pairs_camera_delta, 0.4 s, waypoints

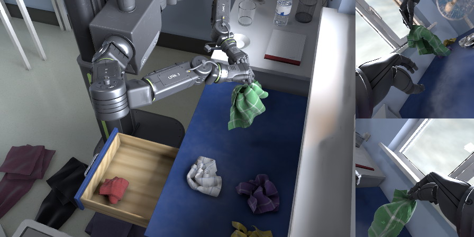R 233 -124 1162, 54 45 71, 81 -48 -32, 0, tips 14 36 105, 21 41 105, 5 40 106, -9 36 47, -18 35 43. L 243 -168 1375, 28 91 29, -35 -19 92, 39, tips 13 -13 105, 20 -65 106, 5 -65 105, -8 -34 56, -18 -33 50. Base. Camera 1217, -3 -64 -77

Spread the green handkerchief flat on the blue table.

R: position x=-5 y=-8 z=+14 rotation rx=-0.2 ry=-0.5 rz=-0.7 thumb thumb_x=+8 thumb_y=+48 thumb_z=-36 index index_x=-9 index_y=-22 index_z=-13 middle middle_x=-4 middle_y=-24 middle_z=-19 ring ring_x=+0 ring_y=-1 ring_z=+0 little little_x=+1 little_y=-2 little_z=+1 | L: position x=+0 y=-9 z=+5 grip=-1 thumb thumb_x=+0 thumb_y=+0 thumb_z=+0 index index_x=+0 index_y=+0 index_z=+0 middle middle_x=+0 middle_y=-1 middle_z=+0 ring ring_x=+0 ring_y=+0 ring_z=+0 little little_x=+0 little_y=+0 little_z=+0 | base forward=+0 left=+0 turn_left=+0.0
